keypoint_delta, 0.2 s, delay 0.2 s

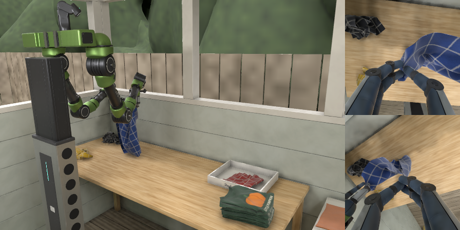R -287 458 2080, -7 99 8, 50 11 -86, 0, tips 0 -5 146, 12 1 147, -12 3 148. L -432 559 2200, 4 100 6, 80 0 -61, 0, tips 0 10 146, 12 -7 147, -12 -4 147. Base. Camera 1659, -1 25 97, 100 2 0

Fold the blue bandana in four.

R509495481509500505509500505t500510495i500492497m500490495 L495482491506499508505499505t500489496i500510496m500509496 B500500500
